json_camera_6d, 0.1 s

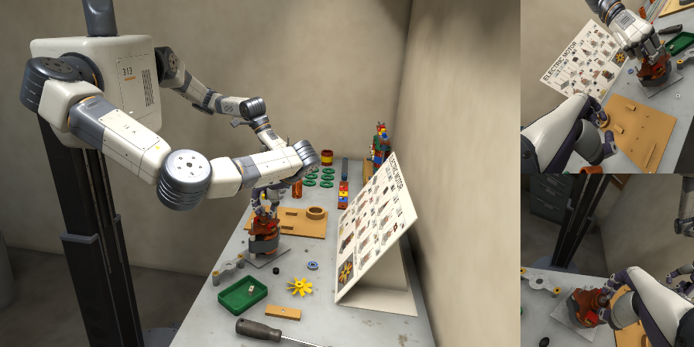R 14 112 1021, -4 91 41, -73 -30 61, 22, tips 15 28 124, 24 66 125, 7 63 125, -10 43 56, -22 41 51. L 41 -10 1213, 1 92 39, -73 -26 64, 10, tips 17 -29 106, 17 -65 108, 6 -44 74, -10 -40 66, -22 -39 60. Base. Camera 644, -1 -92 -39
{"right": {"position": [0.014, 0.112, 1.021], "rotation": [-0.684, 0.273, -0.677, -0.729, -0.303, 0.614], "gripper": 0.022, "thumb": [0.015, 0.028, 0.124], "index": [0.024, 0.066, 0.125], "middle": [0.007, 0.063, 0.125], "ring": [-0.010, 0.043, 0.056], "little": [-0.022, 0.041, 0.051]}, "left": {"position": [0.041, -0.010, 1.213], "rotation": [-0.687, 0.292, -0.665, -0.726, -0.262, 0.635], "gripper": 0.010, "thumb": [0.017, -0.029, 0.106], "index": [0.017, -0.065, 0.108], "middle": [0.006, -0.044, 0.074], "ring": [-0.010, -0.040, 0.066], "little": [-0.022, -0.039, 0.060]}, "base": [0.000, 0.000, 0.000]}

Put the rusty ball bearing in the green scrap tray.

{"right": {"position": [0.013, 0.104, 1.017], "rotation": [-0.683, 0.274, -0.677, -0.729, -0.303, 0.614], "gripper": 0.007, "thumb": [0.020, 0.064, 0.107], "index": [0.021, 0.044, 0.117], "middle": [0.006, 0.047, 0.116], "ring": [-0.010, 0.044, 0.056], "little": [-0.021, 0.041, 0.051]}, "left": {"position": [0.040, -0.010, 1.213], "rotation": [-0.687, 0.292, -0.665, -0.726, -0.262, 0.636], "gripper": 0.011, "thumb": [0.017, -0.030, 0.106], "index": [0.017, -0.065, 0.108], "middle": [0.006, -0.044, 0.074], "ring": [-0.010, -0.040, 0.066], "little": [-0.022, -0.040, 0.059]}, "base": [0.000, 0.000, 0.000]}
